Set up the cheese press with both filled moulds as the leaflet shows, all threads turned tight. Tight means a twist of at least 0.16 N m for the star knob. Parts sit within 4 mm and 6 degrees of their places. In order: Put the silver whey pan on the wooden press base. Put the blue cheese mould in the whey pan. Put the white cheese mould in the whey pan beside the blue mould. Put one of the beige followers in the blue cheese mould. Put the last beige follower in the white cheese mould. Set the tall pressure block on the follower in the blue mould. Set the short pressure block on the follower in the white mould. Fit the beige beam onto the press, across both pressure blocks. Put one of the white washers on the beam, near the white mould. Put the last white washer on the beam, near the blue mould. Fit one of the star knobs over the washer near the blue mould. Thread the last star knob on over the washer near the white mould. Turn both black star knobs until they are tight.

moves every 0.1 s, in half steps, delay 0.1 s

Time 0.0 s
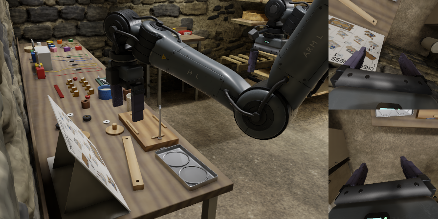C525 R589577487493600501438495578094e661554437 L480582421501600503559502419094e550557371

hold
R498498500502498500500
R496494504506492500500
R490486508512482500500
R480476514520470500500
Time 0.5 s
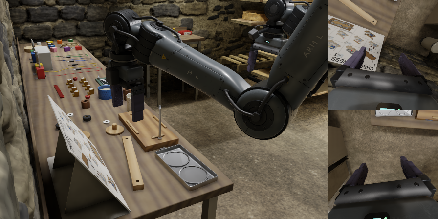C525 R588576488493600504435493575094e661554437 L480582421501600503559502419094e550557371

R472468517528458499500
R468460517534446497500e511490534
R462454513540434493500e515486544
R454450509546424489500e515484546
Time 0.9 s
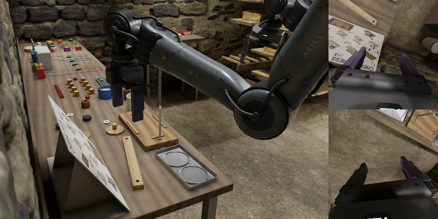C525 R582568491490597524412480543094e662552443 L480582420501600503559502419094e550557371

R450450499552416483500e517482548
R450452487556408477500e521478552
R452462475559400471500e525474554
R455476461561396463500e527472556
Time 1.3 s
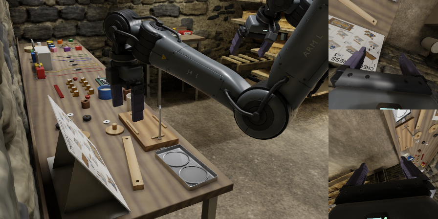C525 R571558490477583551405492471094e666548454 L480582421501600503559502419094e550556371

R465492447563394455500e529468557
R477510438565392447500e533462557
R495532434563392441500
R515554432561394437500
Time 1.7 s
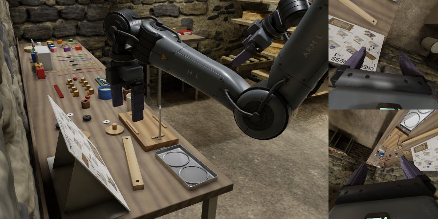C525 R565559476455565561474555421094e674538470 L480582421501600503559502419094e550557371

R539572431559396435500e543454551
R561586439555400433500e549454545
R583596444549404431500
R601598454543408433500
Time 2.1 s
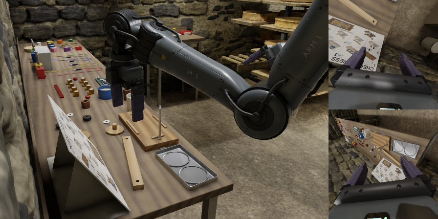C525 R575575463445566551551575457094e681529479 L480582421501600503559502419094e550557371

R617594464537412435500e547454531
R628588472529420437500e552466521
R634580474521428442500e548468517
R632566480517434448500e542464515
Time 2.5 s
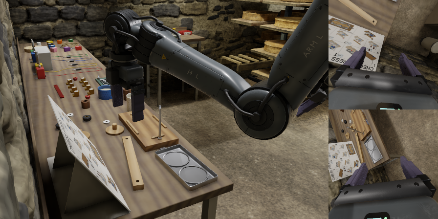C525 R606597455454582534588537529094e693516487 L480582420501600503559502419094e550556371

R626554486511442454500
R614542486507452460500
R598532488503460466500
R580522491502468474500
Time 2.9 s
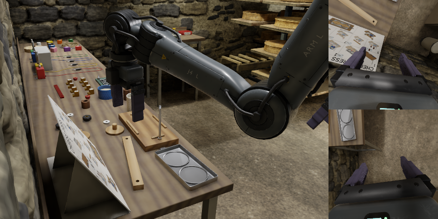C525 R629606452468591526578510561094e700510489 L480583421501600503559502419094e550556371

R560514495500478482500
R536508495500488488500
R516504498500494494500
hold
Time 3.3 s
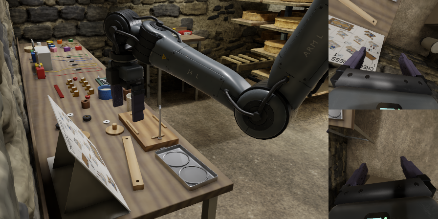C525 R640609450476595522568500573094e704507490 L480582420501600503559502419094e550556371

R500500502
hold
hold
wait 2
L498498500498506502500
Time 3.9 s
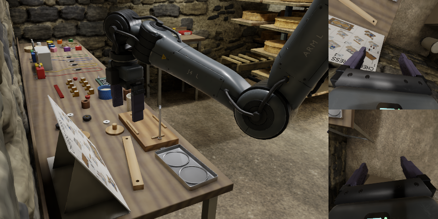C525 R640609451476595522568500573094e704507490 L480583421501600503559502419094e550556371

L492494502496516506500
L486490504492530512500
L480488506486546518500e478496476
L478486508482560522500e469494469
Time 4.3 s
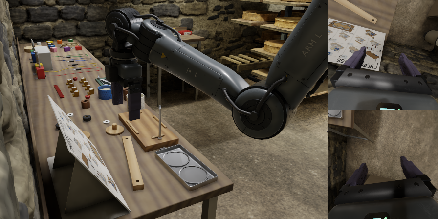C525 R640609451476595522569500573094e704507490 L478581421496600500548502412094e549556370

L476484510476574526500e467490465
L478484514468586527500e463486461
L484490516458596525500e459482457
L490496518450604523500e457478453
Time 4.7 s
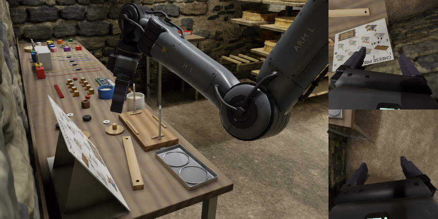C525 R640609451476595522569500573094e704507490 L472578424470595488485483402094e539553360

L498506516444610519500e457474451
L508518510436612515500e457470449
L520530502428610511500e457466449
L534538485422604507500e457462449
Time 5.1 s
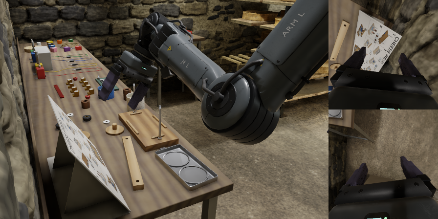C525 R640609451476595522569500573094e704507490 L472579427447583484431447451094e531548351

L545540467420594503500e461458451
L551536449422580499500e465458455
L553532437426566497500e469460461
L549528431432554497500e473462466
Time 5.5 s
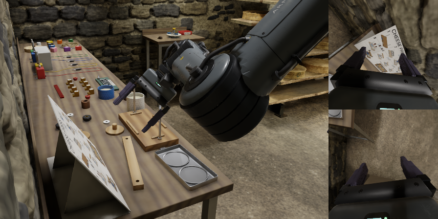C525 R640609451476595522569500573094e704507490 L482588420431570481430443542094e522538340

L543522429440544497500e477466472
L533516435448534497500e482470478
L525512444458526497500e486476484
L517508460472518499500
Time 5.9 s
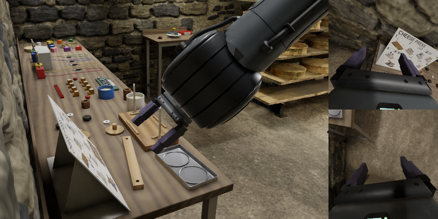C525 R640609451476595522568500573094e704507490 L492593405425561476452475584094e516530334

L512506476484510498500
L504502490
L502500498498500500500
hold
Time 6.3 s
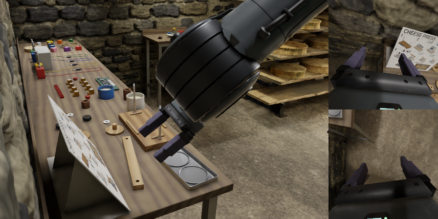C525 R640609451476595522569500573094e704507490 L494594398423558474461489591094e515528332

hold
hold
L500500504500502500500
L500502512498508498500
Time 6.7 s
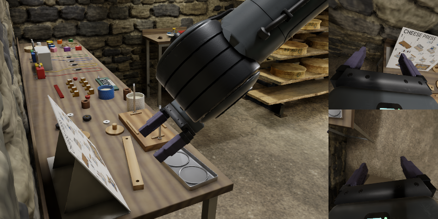C525 R640609451476595522569500573094e704507490 L494594399423558474461489592094e515528332

L502502522494516494500
L505504534492526492500e490492512
L509506548488538492500e482486520
L513506558484546490500e482484522
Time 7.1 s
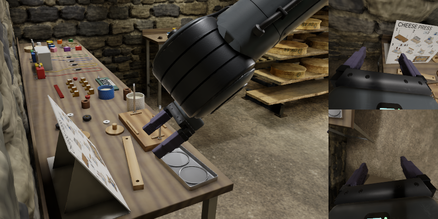C525 R640609451476595522569500573094e704507490 L495595405422560483476496597094e514527333

L519508564480554488500e482482522
L523510566476562488500e478478524
L529512563472570491500
L535514559468576491500
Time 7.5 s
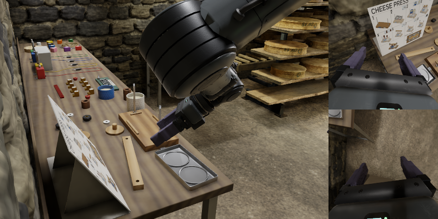C525 R640609451476595522569500573094e704507490 L501597421426567510527516595094e508521341

L539518551464578491500e478470522
L543520539460582493500e478466520
L544522523458584495500
L542524507458582497500
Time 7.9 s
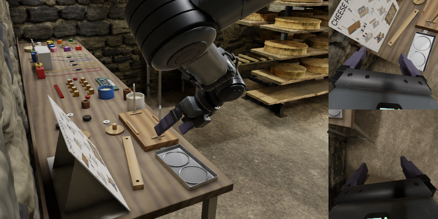C525 R640609451476595522569500573094e704507490 L509601429441575528572535560094e504516345

L540524489458582497500e478454512
L538524473458580495500e480452514
L531522459458576495500e484456508
L529520447458572493500e486460502
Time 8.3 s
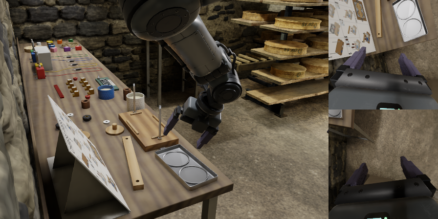C525 R640609451476595522569500573094e704507490 L518607424465589531590541485094e499504348

L525516440462568491500e488460500
L521512434464562491500e490466496
L517508432468554489500e492468496
L515504436472548487500e494470496
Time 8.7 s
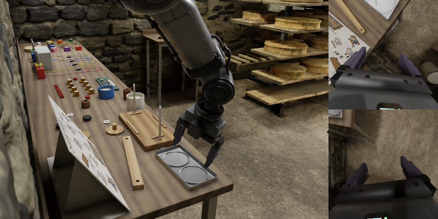C525 R640609451476595522568500573094e704507490 L523609412483597519575526439094e497498348

L513500440476540488500e496476494
L513500446480534488500e498482494
L509498454484528488500e498482496
L507496464488520490500
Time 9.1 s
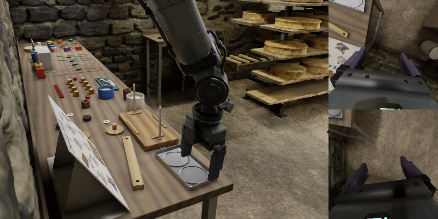C525 R640609451476595522569500573094e704507490 L526610399496600506555507417094e496493347

L506496476492512494500
L504500486494506496500
hold
hold
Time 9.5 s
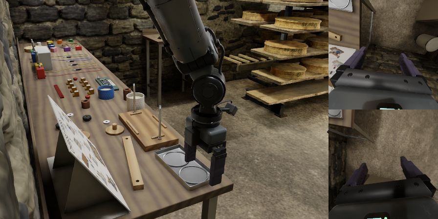C525 R640609451476595522569500573094e704507490 L527609394500600500547500412094e496491346

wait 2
B502498502
B505495505
B509492509
B513490512
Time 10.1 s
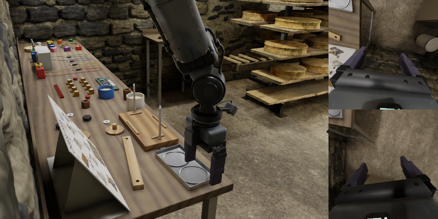C525 R640609452476595522568500573094e703507492 L527609395500600500548500412094e497491346

B516487515
B520484519
B523481522
B526478525
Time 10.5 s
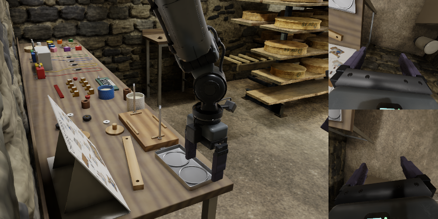C525 R638609462475595521564500577094e698507508 L529609399500600500553500415094e502491349

B529476528
B533474531
B536472534
B538469537
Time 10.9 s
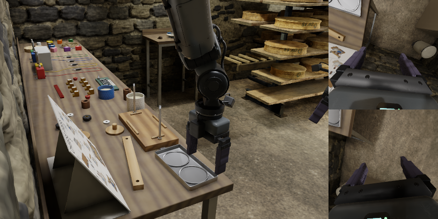C525 R634609479473595518557500582094e689507531 L530609406500600500561500420094e509491354

B541467539
B544466541
B546464543
B548462545
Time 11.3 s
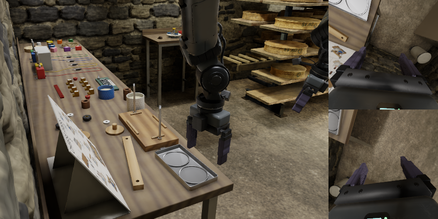C525 R626609501471595515546500589094e673507561 L532609416500600500570500429094e517491362

B550461547
B552460549
B553458550
B555457551
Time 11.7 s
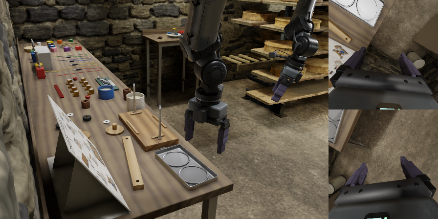C525 R614609523470595511534500594094e657507584 L532609426500600500579500438094e523491369

B556457552
B557457553
B557456554
B557455554
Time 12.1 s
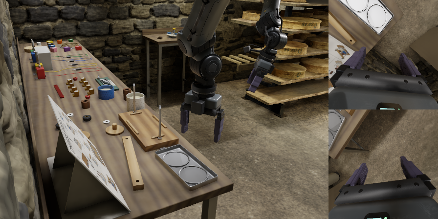C525 R596609548468595506518500598094e628507616 L531609439500600500588500452094e531491382

B558455554
B558456554
B557456554
B557456554
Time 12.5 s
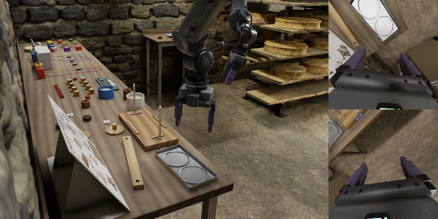C525 R569609573468595500499500600094e583507648 L526609454500600500595500469094e538491400

B556457552
B555457551
B553458550
B552459549
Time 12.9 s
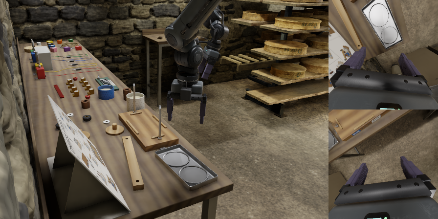C525 R547609589468595495485500599094e555507663 L521609464500600500599500483094e541491410

B551461548
B549462546
B546464544
B544465542
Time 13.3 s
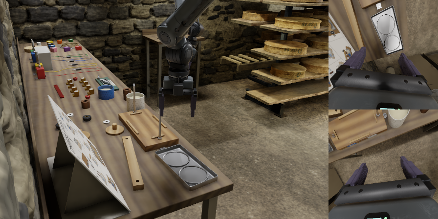C525 R518609602469595490469500595094e509507678 L513609475500600500600500500094e542491427

B541467539
B539469536
B536471534
B533473532
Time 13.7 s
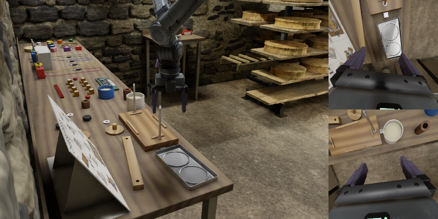C525 R496609609471595486458500591094e479507683 L507609483500600500599500512094e540491437

B530476529
B527478526
B523481522
B520483519
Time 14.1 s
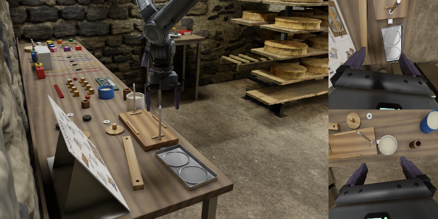C525 R481609612472595484451500587094e462507684 L502609486500600500598500520094e539491443

B517486516
B513489513
B509495510
B505500506
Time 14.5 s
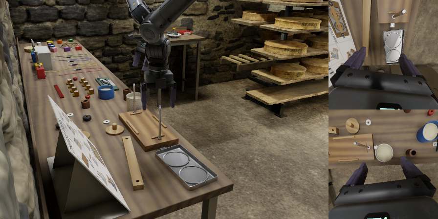C525 R471609613473595482446500584094e447507684 L498609489500600500597500525094e538491448

hold
hold
hold
hold
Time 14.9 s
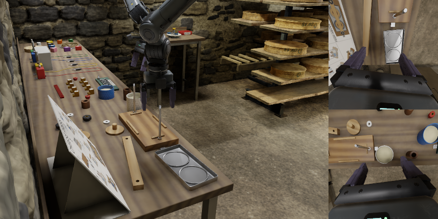C525 R470609612473595482445500584094e447507683 L499609488500600500597500526094e539491447

hold
R500508500e500508500 L500508500e500508500
R500522500e500524500 L500524500e500524500
R500536500e500536500 L500536500e500536500
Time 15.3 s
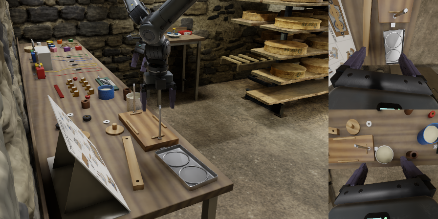C525 R470610612473595482445500584094e447508683 L498611488500600500597500526094e538492447

R500540500e500540500 L500538500e500540500
R500534500e500536500 L500534500e502536500
R500520500e500522500 L500522500e502522500
R500506500 L500506500
